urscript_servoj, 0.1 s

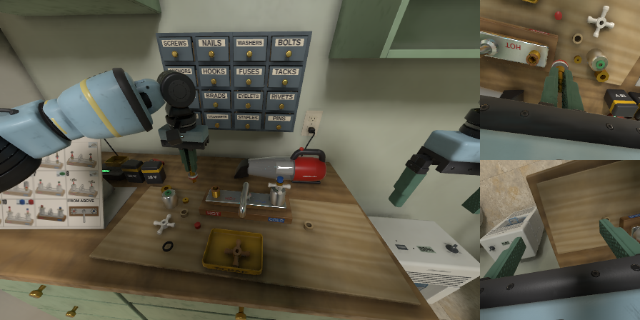R joints 140 58 -88 109 -68 108 -126, 425 -302 244, -1 0 -100, 0 100 0, 110. L joints 129 34 -89 85 102 -101 52, 546 198 190, 1 1 -100, 1 100 1, 8. Torso joints 433. Base. Head 7 32. Camera 188 11 454, 84 10 -54, 12 -99 0
servoj([2.4420, 1.0196, -1.5361, 1.9004, -1.1861, 1.8888, -2.1969]) # right
rq_move(0) # right
servoj([2.2582, 0.6019, -1.5598, 1.4905, 1.7735, -1.7545, 0.9015]) # left
rq_move(237) # left
set_torso([0.433])
set_base([0.000, 0.000, 0.0000])
set_head([0.1248, 0.5669])

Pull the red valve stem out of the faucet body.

servoj([2.4421, 1.0203, -1.5361, 1.8999, -1.1867, 1.8895, -2.1981]) # right
servoj([2.2006, 0.7092, -1.5803, 1.6066, 1.7322, -1.7019, 0.9005]) # left
rq_move(254) # left
set_base([0.000, 0.000, -0.0001])
